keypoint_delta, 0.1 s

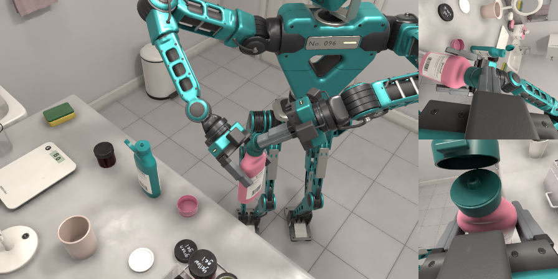R 120 661 539, 69 46 -55, -62 0 -78, 78. L 122 541 527, -85 53 0, -50 -81 31, 0. Camera 844, 0 71 70, 100 0 0

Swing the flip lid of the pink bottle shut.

R500500500494499493506499508 L491509508497497502502504499
